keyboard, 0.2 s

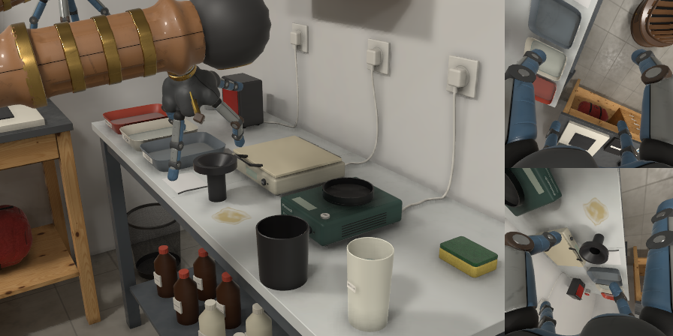R -115 422 1266, 20 87 44, -84 -7 53, 139, tips 0 -79 178, 141 0 162, 0 79 179, -141 0 162. L -496 260 1637, 5 100 2, 17 1 -99, 195, tips 0 110 179, 110 0 179, 0 -110 179, -110 0 179. Camera 633, -2 37 93, 100 4 0

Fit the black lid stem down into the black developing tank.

R> a14 f26 w37 i1 q6 l3
